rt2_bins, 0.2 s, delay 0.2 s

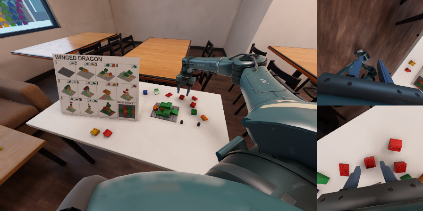R 541 -485 50, 0 0 -100, -86 -51 0, 53. L 307 337 246, 0 0 -100, 82 -58 0, 40. Base. Head -30 44. Camera 101 -41 503, 63 -36 -69, -50 -87 0

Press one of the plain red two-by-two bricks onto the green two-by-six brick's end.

0 128 128 120 128 128 128 131 128 128 128 128 128 128 163 128 128 128 128 128
